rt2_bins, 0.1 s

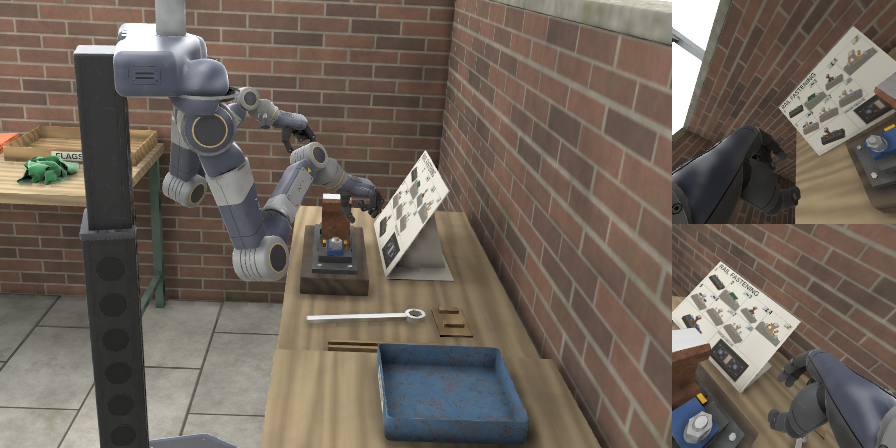R 492 52 220, 24 16 -96, 97 7 25, 40, tips 15 20 124, 24 74 126, 6 75 125, -10 40 66, -22 40 59. L 421 441 292, 34 23 -91, -94 4 -34, 26, tips 15 -18 124, 15 -75 125, 6 -44 74, -10 -40 66, -21 -39 60. Base. Camera -33 -1515 820, 26 90 -36, 96 -26 5

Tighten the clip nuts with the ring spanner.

0 127 117 128 133 130 109 160 128 130 128 128 128 128 128 128 128 128 128 128 128 128 128 128 128 128 128 128 128 184 128 128 128 128 128 128 128 128 128 128 128 128 128 128 128 128 128 128
